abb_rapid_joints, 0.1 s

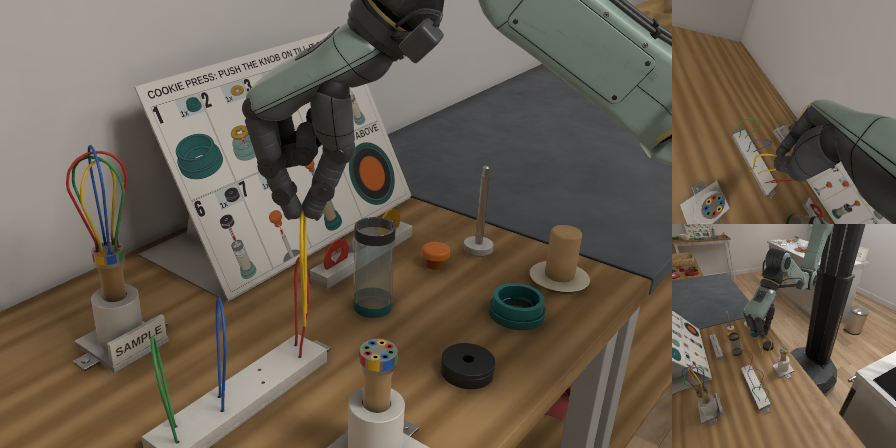R joints -19 28 97 -4 -88 5, 694 213 258, 0 0 -100, 98 22 0, 0, tips 19 45 148, 22 62 150, 8 52 78, -13 49 70. Torso joints 834. Camera 398 775 567, 37 -80 -46, -91 -42 0
MoveAbsJ [-18.5,27.6,96.8,-3.5,-87.6,5.0], vmax, fine, tool0;
g_MoveTo 0.0;
Set_thumb [18.8,45.1,148.0];
Set_index [22.4,62.0,150.0];
Set_middle [7.9,52.3,78.3];
Set_ring [-13.2,49.2,70.4];
Set_torso [834.4];

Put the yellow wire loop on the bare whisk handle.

MoveAbsJ [-23.1,25.3,104.9,-11.3,-94.7,14.5], vmax, fine, tool0;
g_MoveTo 0.5;
Set_thumb [20.2,53.7,145.3];
Set_index [24.2,52.9,146.3];
Set_middle [7.8,53.3,76.3];
Set_ring [-13.2,49.6,68.4];
